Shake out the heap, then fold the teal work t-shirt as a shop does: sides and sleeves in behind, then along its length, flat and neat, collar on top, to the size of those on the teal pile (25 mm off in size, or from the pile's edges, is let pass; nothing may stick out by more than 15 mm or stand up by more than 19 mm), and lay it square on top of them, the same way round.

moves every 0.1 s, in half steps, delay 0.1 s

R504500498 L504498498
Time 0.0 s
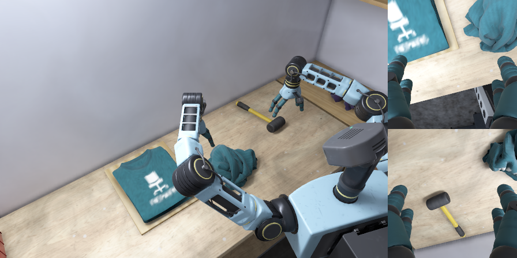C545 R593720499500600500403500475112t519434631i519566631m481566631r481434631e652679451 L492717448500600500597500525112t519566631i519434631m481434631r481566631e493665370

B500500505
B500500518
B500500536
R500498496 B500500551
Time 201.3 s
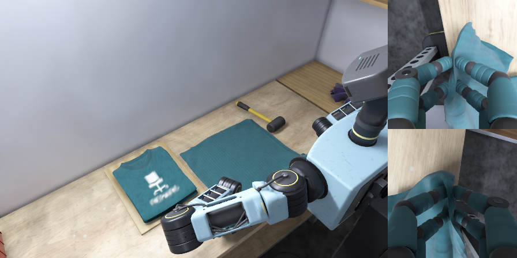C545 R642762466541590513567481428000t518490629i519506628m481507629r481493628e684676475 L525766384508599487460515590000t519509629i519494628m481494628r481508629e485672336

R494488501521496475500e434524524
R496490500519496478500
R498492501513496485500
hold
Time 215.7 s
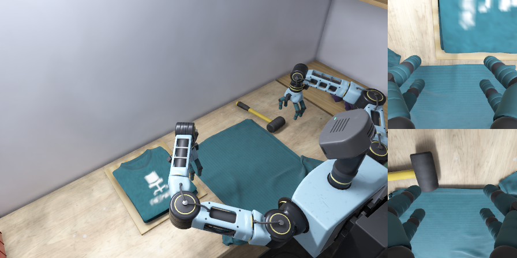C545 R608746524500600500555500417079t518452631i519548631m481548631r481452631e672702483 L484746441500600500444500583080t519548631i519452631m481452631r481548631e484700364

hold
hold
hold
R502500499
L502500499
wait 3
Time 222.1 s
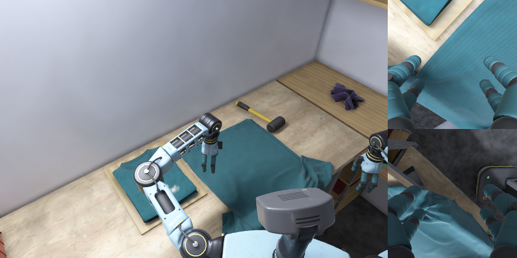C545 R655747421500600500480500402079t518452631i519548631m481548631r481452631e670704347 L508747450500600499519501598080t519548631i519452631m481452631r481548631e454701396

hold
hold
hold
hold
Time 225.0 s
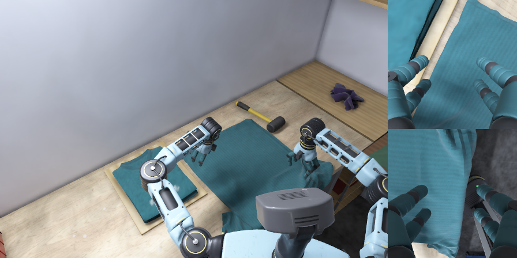C545 R599750441500600500564499423060t518462631i519538631m481538631r481462631e640703377 L497757467480596518549494587060t519538631i519462631m481461631r481538631e457703399

R427508485501464502500t500501500i500498500m500498500r500502500 L484512518507512510500t500498500i500502500m500503500r500498500
R427508481501464502500i500501500m500500499r500499500 L484512518506512508500t500495499i500507499m500506499r500494499
R430508477500466500500t500501500i500501500m500501500r500499500 L484512518506512508500t500499500i500502500m500502500r500498500
R433508474500466500500t500501500 L485514516507512510500i500499500m500499500r500501500
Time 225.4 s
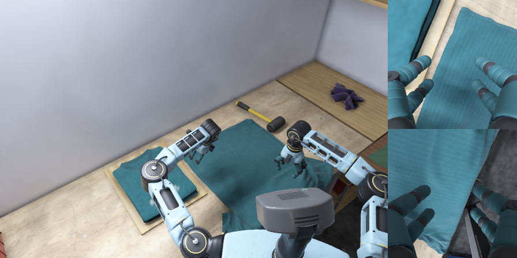C545 R586752440500600500579500439054t518464631i519534631m481534631r481466631e634704380 L494759471476594523556494583053t519535631i519466631m481466631r481535631e457704399

R435508468500464500500i500499500m500499500r500501500 L486512517507512510500t500500501i500499500m500499500r500501500
R435510464501466502500t500504499i500493499m500493499r500507499 L486512517507512510500t500499500
R438510460501468502500t500501500i500499500m500499500r500501500e478496506 L484512518509512509500i500501500m500501500r500499500
R439510458501474502500t500505499i500494499m500494499r500506499e478498506 L484512518509512509500t500496499i500507499m500507499r500493499
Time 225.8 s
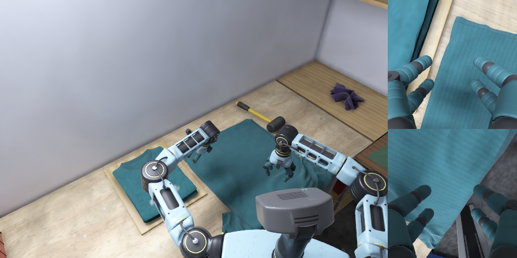C545 R575753435501600500590499456052t518466631i519534631m481534631r481466631e629704382 L491762474473592528561494579052t519534631i519466631m481466631r481534631e457705399

R437512454500478500500t500501500i500499500m500499500r500501500 L484512518507512510500t500499500i500501500m500501500r500499500
R434514451500482500500i500500501m500500501r500500501 L486512517506512508500t500495499i500507499m500507499r500493499
R432516448498484501500t500500501i500499500m500499500r500501500 L486512517506512508500t500500501i500500501m500500501r500500501
R428518445499486503500i500500501m500500501r500500501 L486512517506512508500t500497500i500505500m500505500r500495500
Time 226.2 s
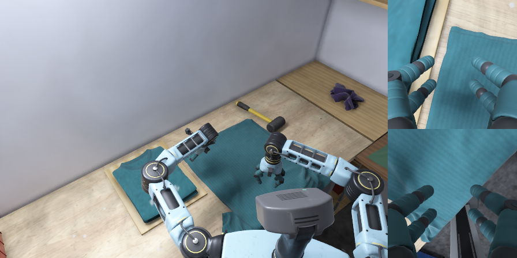C545 R564756428501600500595499469046t518469631i519531631m481531631r481469631e625704383 L488764478470590533567495574045t519531631i519470631m481469631r481531631e457706399

R427520441499486503500i500499500m500499500r500501500 L484512518507514510500t500500501i500500501m500500501r500500501
R424522440500486500500t500501500 L486512517507514510500t500499500i500499500
R422522437500486500500i500499500m500499500r500501500 L484512518507512510500i500501500m500501500r500499500
R422524435500486500500t500505499i500493499m500493499r500507499 L484512518509512509500t500499500i500499500m500500499r500500499
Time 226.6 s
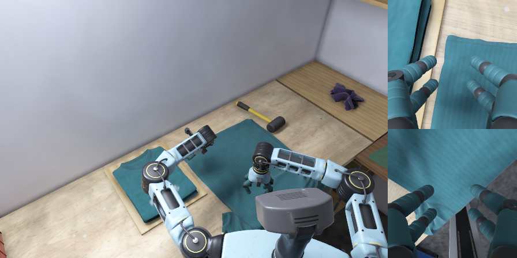C545 R551759420500600500597500477045t518469631i519531631m481531631r481469631e619706384 L486766481469587538573496569042t519530631i519472631m481472631r481529631e457707399

R420526431501486502500t500501500i500499500m500499500r500501500 L484512518509512509500i500501500m500502500r500498500
R419528429501486502500t500505499i500493499m500494499r500506499 L486512517509512509500t500496499i500506499m500507499r500494499
R421528428501486502500t500501500i500499500m500499500r500501500 L486512517506512508500t500499500i500501500m500500501r500500501
R424526431500486500500i500501500m500500501r500499500 L488512517506510508500t500495499i500506499m500506499r500494499
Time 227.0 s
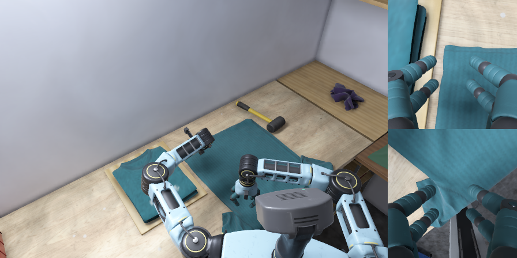C545 R537764409501600500599500485039t518472631i519527631m481527631r481473631e610707385 L483769485467583544577497563039t519528631i519473631m481474631r481527631e457708399

R433522436498488501500i500502500r500499500 L489510514505510506500t500500501i500501500m500499500r500499500
R443520443499490503500m500501500 L490508511505508506500t500499500i500499500m500499500r500501500
R452516449499492503500i500499500m500498499r500501500 L492506510504508505500r500502500
R460514457501492502500i500499500m500500499r500500501 L494504507504506505500i500499500
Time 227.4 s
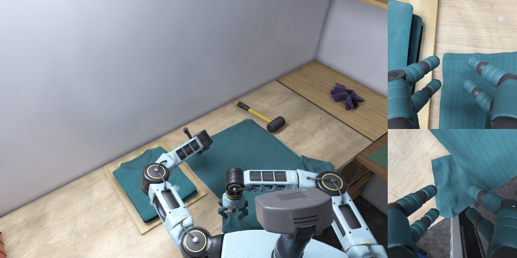C545 R525768399501600500600499492038t518473631i519527631m481527631r481473631e600709385 L480771488466581548581499559034t519526631i519476631m481476631r481524631e457709400

R468510464 L496502506503506505500
R477508473500496500500m500501500 L497502503
R485504483
hold
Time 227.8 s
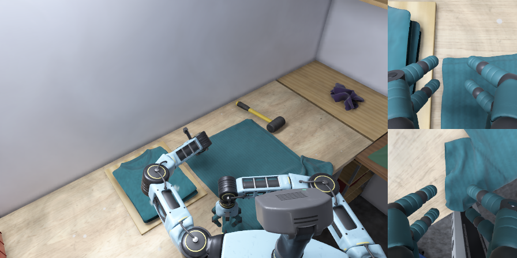C545 R519770393500600500600500495037t518473631i519526631m481527631r481473632e595710384 L479772490466579551583500556035t519526631i519475631m481474631r481526631e457710400

Rr500500499
L501498497
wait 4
R505500496 L503496497
hold
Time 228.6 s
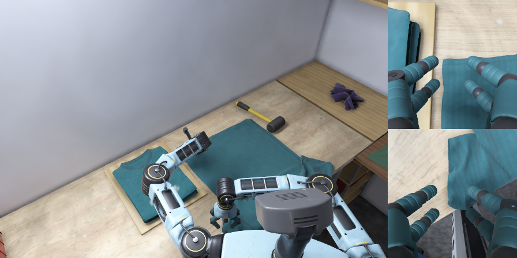C545 R518770392500600500600500496037t518473631i519526631m481527631r481473631e594710384 L479772490466579551583500556035t519526631i519475631m481474631r481526631e457710400

hold
hold
R502498499
hold
hold
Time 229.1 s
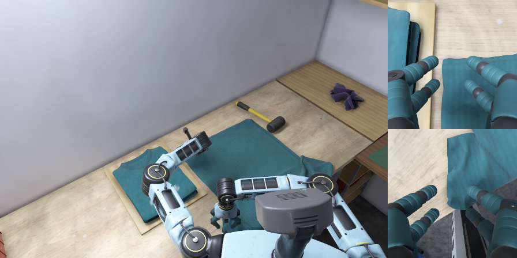C545 R518770392500600500600500496037t518473631i519526631m481527631r481473631e594710384 L479772490466579551583500556035t519526631i519475631m481474631r481526631e457710400

R503504497t500502500i500497500m500497500r500503500 L501500497t500498500i500503500m500504500r500496500
R502510495t500505499i500492499m500492499r500508499 L501504497t500494499i500508498m500509498r500491498
R500522491t500502500i500497500m500498500r500503500 L498512496t500498500i500502500m500503500r500498500
R499530489t500505499i500494499m500494499r500506499 L496518495i500499500m500499500r500501500
R501536488t500499501i500504501m500503501r500497501 L496522495t500502501i500497501r500504501
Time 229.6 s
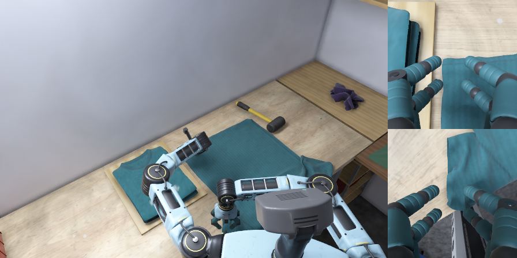C545 R518772391500600500600500496029t518476630i519522630m481522630r481478630e594711384 L479773490466579551583500556027t519522630i519479630m481480630r481520630e457710400

R501536488501502502500i500503501m500502501r500498501 L496522495502502499500r500502501
R502536490r500497501 L498522496
R501534493 L498522496
R500532496i500501500 L498524496t500499500
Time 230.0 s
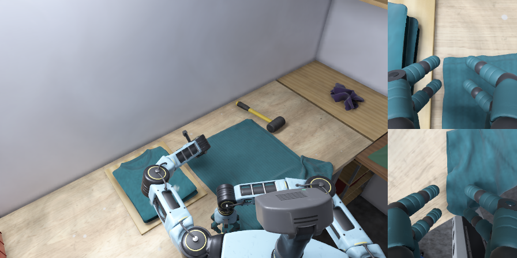C545 R518778390500600500600500495032t518476631i519524631m481524631r481476631e594714384 L478777490466579551583500555031t519524631i519476631m481477631r481524631e457712399

R500528496 L501524497
R501526497 L501524497
R503526497 L501522497
R503524497 L500522496
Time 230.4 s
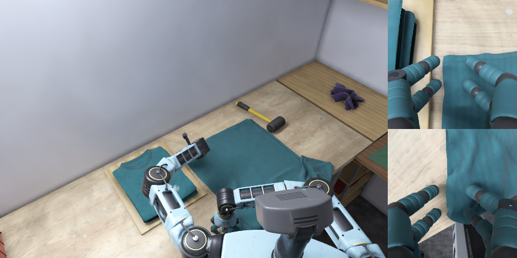C545 R518783390500600500600500495033t518475631i519525631m481524631r481476631e593716384 L478781490466579551583500555031t519523631i519476631m481477631r481524631e457713400

R503522497 L501520497
R501516497 L501516497e509502505
R501512497 L501512497
hold
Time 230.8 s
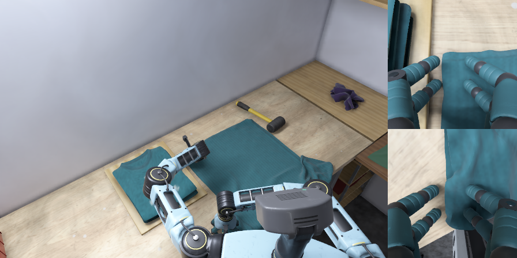C545 R518787389500600500600500495033t518475631i519525631m481524631r481476631e593718384 L478785490466579551583500555030t519523631i519476631m481477631r481524631e458715400

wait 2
Rt500501500i500499500 Lt500499500r500499500
Li500501500m500501500
Rm500499500r500501500 Li500500501m500500501
Rt500504499i500493499m500493499r500507499 L501504497t500496499i500505499m500505499r500494499
Rt500504500i500496500m500496500r500504500 Lt500492498i500512497m500512497r500487497
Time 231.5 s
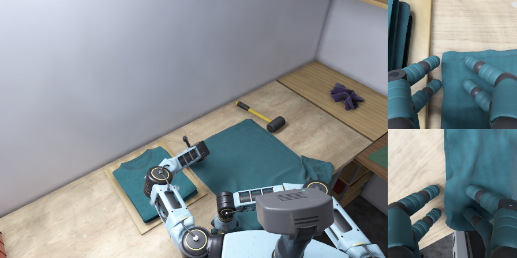C545 R518788389500600500600500495032t518476631i519524631m481524631r481476631e593718383 L478785490467579552583499555029t519522631i519477631m481477631r481523631e459714400

Rt500506499i500491498m500492498r500508498 Lt500486495i500521492m500521492r500479492
Rt500499500i500500501m500501500r500500501 L501504497t500484494i500523490m500525490r500476490
Rt500503499i500494499m500494499r500506499 Lt500505502i500494503m500495503r500506503
Rt500506498i500491497m500491497r500509497 Lt500510504m500488505r500513505
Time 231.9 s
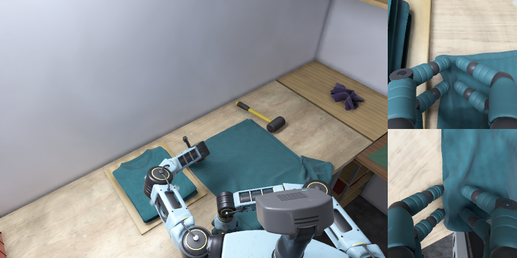C545 R518788389500600500600500495021t518481631i519518630m481518630r481482630e593718383 L478786490467579552583499555000t519509627i519494625m481492626r481508626e459715400

R502500499t500505499i500493498m500493499r500507498 Lm500486506r500515506
Rt500502500i500497499m500497500r500503499 Lm500487504r500514504
Ri500501501m500501501r500499501 Lt500500501i500501500m500495502r500505502
Rt500499501i500502501m500502501r500498501 Lt500496499i500507498m500505499r500495499
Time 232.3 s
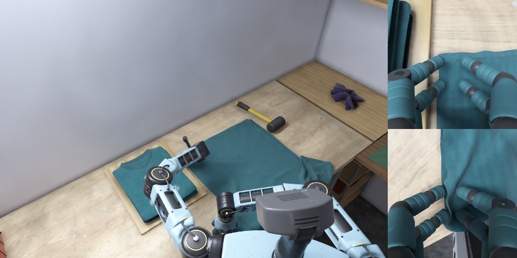C545 R518788389500600500600500495011t518485630i519512629m481512629r481489629e593718383 L478785490466579552583499555020t519519631i519482631m481483631r481518631e459714400

Rt500498501i500504502m500503502r500496502 Lt500492497i500513496m500512496r500487496
Rt500501500i500498500m500498500r500502500 Lt500488495i500518492m500519492r500480492
Rt500506498i500492497m500491497r500509497 Lt500490496i500515494m500517493
Rt500512496i500484494m500483493r500517493 L501502497t500490496i500515493m500517492r500483492
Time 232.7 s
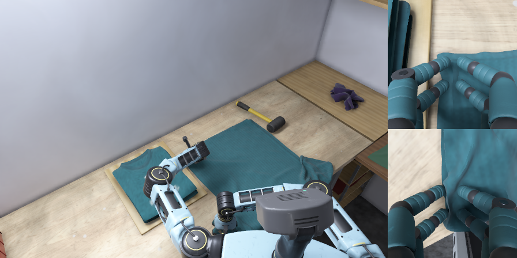C545 R518788390500600500600500495014t518484631i519514630m481513630r481486630e593718383 L478786490467579552583499555002t519511628i519493628m481491628r481509628e459714400

R501502497t500513495i500482492m500482491r500518491 Lt500493498i500510496m500515494r500485494
Rt500508497i500489495m500487494r500513494 Lt500494498i500508496m500513494r500486494
Lt500496499i500505498m500510496r500490496
Rt500508497i500488495m500486493r500515493 Lt500493498i500509496m500514494r500485494
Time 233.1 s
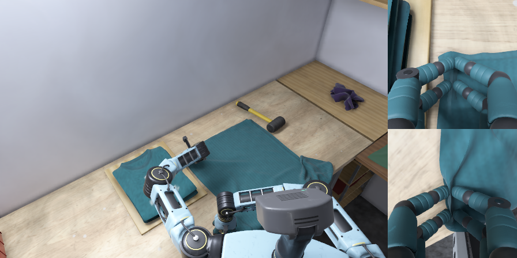C545 R518788389500600500600500495000t518490629i519507628m481508628r481492629e593718383 L478786490467579552583499555000t519508628i519497626m481492628r481509628e459714400

L501504497r500485493
hold
Rt500511495i500485492m500482491r500518491 Lt500495498i500507497m500512495r500487495
Rt500515492i500479487m500476486r500524486 Lt500490495i500514492m500519490r500481490
Rt500516492i500478487m500475486r500525485 Lt500489495i500515492m500520490r500480490
hold
Lt500490495
Rr500525485
Rt500515493i500479488m500476486 Li500514492m500519490
Rr500524486 Lt500491496i500514493m500519491r500481491
Ri500480488 Li500513493m500518491
Rm500477486
Ri500480489m500477487 Lr500482491
Rt500514493r500523487 Lt500491496i500512493m500517491
Ri500481489m500478487 Lt500492496i500512494m500517492r500483492
Li500511494m500516492
Rm500478488
Rt500514494 Lt500492497
Rr500522488 Lm500516493r500484493
Ri500481490
Rm500479488 Li500511495
Rt500513494i500482490 Lt500493497i500510495m500515493r500485493
Rt500515492i500478487m500476485r500525485 Lt500491496i500512494m500517492r500482492
Rt500519490i500474483m500472482r500529481 L499506498t500485492i500521487m500526485r500474485
Rt500519489i500473482m500471480r500530480 Lt500482490i500525483m500530481r500470481
Lm500530480r500469480
Lt500482490i500525483
Lm500530480
hold
hold
hold
hold
hold
hold
hold
hold
hold
hold
hold
hold
hold
hold
hold
hold
hold
hold
hold
hold
hold
hold
hold
hold
hold
hold
hold
hold
hold
hold
hold
hold
hold
hold
hold
hold
hold
hold
hold
hold
hold
hold
hold
hold
Lt500484491i500522485m500528482r500472482
Lm500528483r500472483
Lt500482490i500524483m500530480r500470480
Li500525483r500469480
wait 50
R500502500
hold
hold
hold
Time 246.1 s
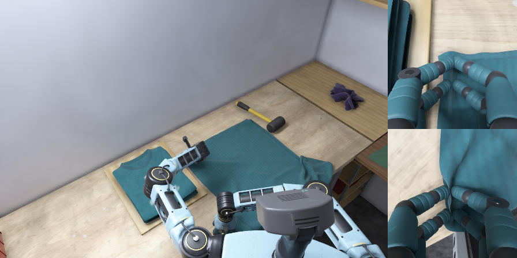C545 R518788389500600500600500495000t518490629i519506628m481507629r481492629e593718383 L478785490467579552583499555000t519507629i519497628m481492629r481508630e459714400

hold
R500498500 L499504498
R500494500 L499500498
R500486500 L497494499
R499478498 L497486499
R498472496 L498480496
R500470496 L500474496t500482489r500469479
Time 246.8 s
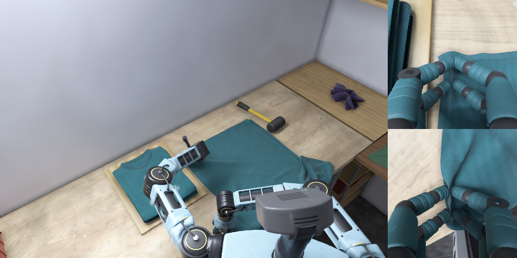C545 R518787390500600500600500495000t518491629i519506628m481507629r481492629e593718383 L477785490467579551583499555000t519507629i519497628m481492629r481508630e458714400

R500470496 L500472496t500500502i500498503m500496501r500503501
R500472496 L498474496
R500478496 L498480496t500499502i500499503m500497502
R501484497 L499486498t500496500i500503501m500498501r500502501
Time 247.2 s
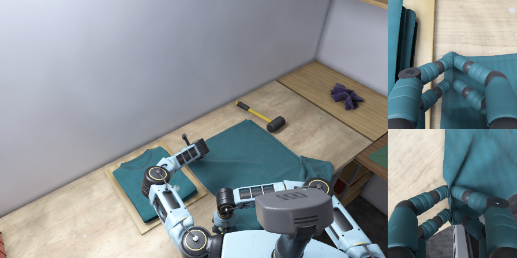C545 R518782390500600500600500495000t518491629i519506628m481507629r481492629e593715384 L477781489466579552583499555000t519508631i519495630m481490630r481510630e457713399

R501490497 Lt500494500m500498501
L501494497t500494499i500506499m500499500
Lt500493499i500506499
Lt500494497i500507496m500506498r500494498
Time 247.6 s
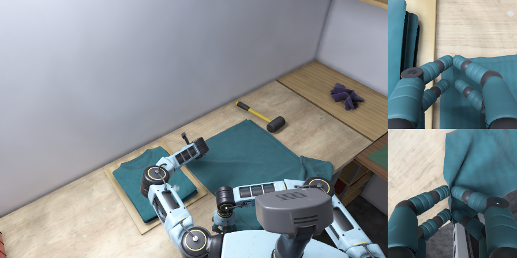C545 R517780389500600500600500495000t518491629i519506628m481507629r481492629e593714384 L477780490466579551583500555000t519506632i519494632m481488631r481511631e456712399

Lm500507498
Lt500495497i500507496r500494498
Lt500496497
Li500506497
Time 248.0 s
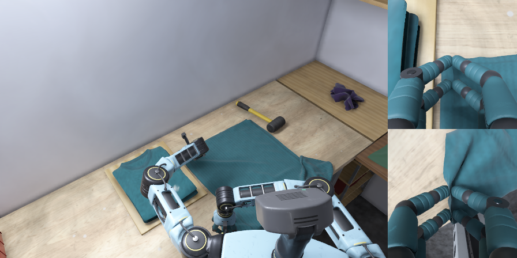C545 R517780389500600500600500495000t518491629i519506628m481507629r481492629e593714384 L477779489466579552583500555000t519506632i519494632m481493630r481507630e456712399

R503498497 Lt500496498
Lt500496498
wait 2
Lt500496498
Lt500497498i500505497
hold
L504498498i500504498
hold
L504498500t500499499i500502499m500501500r500499500
L507498501t500504500i500496500m500498501r500502501
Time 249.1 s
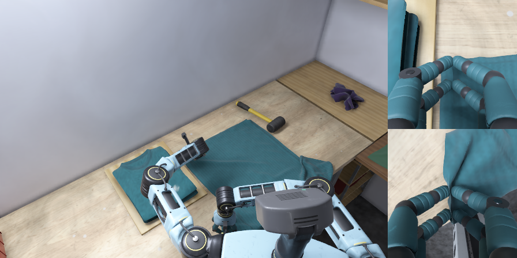C545 R517780389500600500600500495000t518491629i519506628m481507629r481492629e593714384 L477779490466579552583500555000t519507631i519494631m481493630r481507630e457712399

L510498502t500510500i500490500m500494501r500507501
L512498503t500507500i500491500m500495501r500505501
L512498503t500509501i500489501m500491501r500509501
L511498504501498502500t500505500i500494500m500494500r500506500
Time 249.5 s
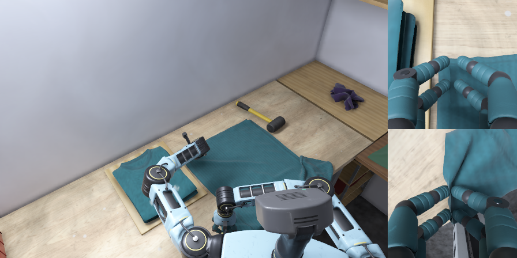C545 R517780389500600500600500495000t518491629i519506628m481507629r481492629e593714384 L478780490466579551583500555011t519514631i519487631m481489631r481511631e458712400

L511498504t500507500i500493500m500492500r500508500
L511498504t500503500i500496500m500495500r500505500
L510498502t500506500i500494500m500493500r500507500
L509500500t500504500
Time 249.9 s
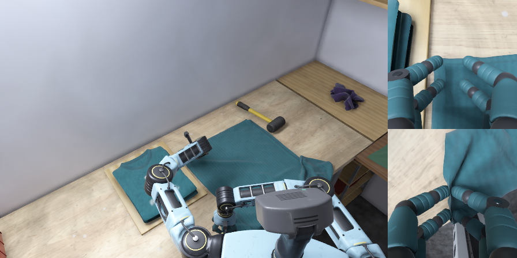C545 R517780389500600500600500495000t518491629i519506628m481507629r481492629e593714384 L480780491466579551583500556025t519521631i519480631m481481631r481519631e460712401

L509500500t500506500i500493500m500493500r500507500
L507500501t500503500i500497500m500496500r500504500
L507500501t500506500i500494500m500493500r500507500
Lt500503500i500497500m500496500r500504500
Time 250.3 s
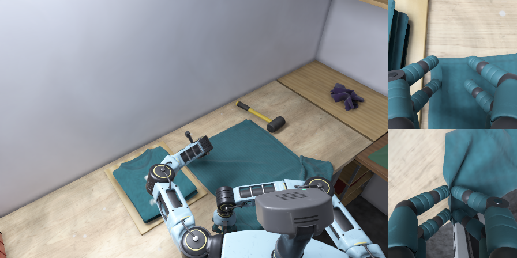C545 R517780389500600500600500495000t518491629i519506628m481507629r481492629e593714384 L481780492465579551583500556037t519527631i519474631m481475631r481525631e461713402

L504500498t500505500i500494500m500494500r500506500
L501502497
L501506497t500503500
L501510497m500498500r500502500
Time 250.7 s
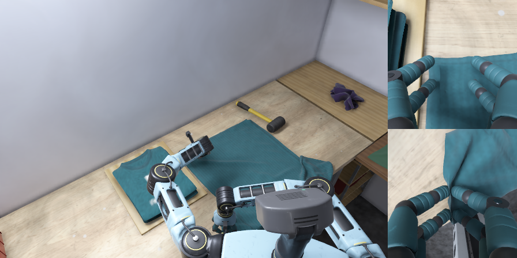C545 R517780389500600500600500495000t518491629i519506628m481507629r481492629e593714384 L482780492465579551583500556046t519532631i519469631m481469631r481531631e462713402

L501514497
L503518497
L503518497
L503516497
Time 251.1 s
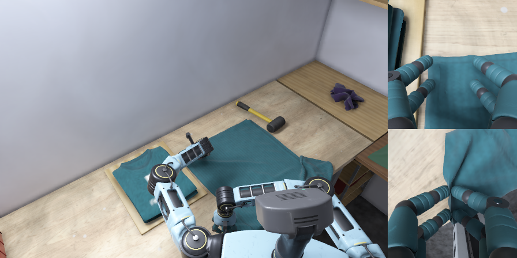C545 R517780389500600500600500495000t518491629i519506628m481507629r481492629e593714384 L481783492465579551583500556049t519533631i519467631m481467631r481533631e462714402

L501512497
L501508497
L501504497
hold
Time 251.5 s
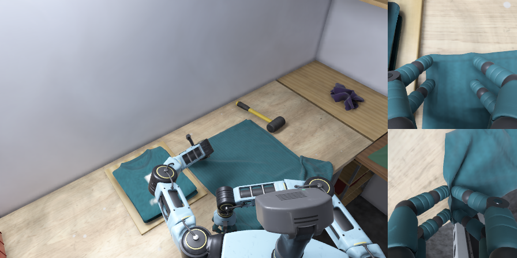C545 R517780389500600500600500495000t518491629i519506628m481507629r481492629e593714384 L482785492465578551583500556049t519533631i519467631m481467631r481533631e463715403

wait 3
Lt500498500i500503500m500503500r500498500
Lt500494499i500509499m500509499r500491499
Lt500490498i500516497m500516497r500484497
Lt500500501i500499500m500501500r500499500
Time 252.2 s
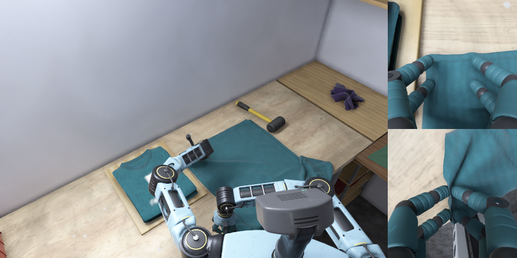C545 R517780389500600500600500495000t518491629i519506628m481507629r481492629e593714384 L482785492465578551583500556045t519531631i519470631m481468631r481532631e463715403

L499502498t500501501i500497501m500499501r500501501
L498502496m500495502
Lt500498500i500503500m500501501r500500501
L498504496t500494499i500510498m500508499r500493499
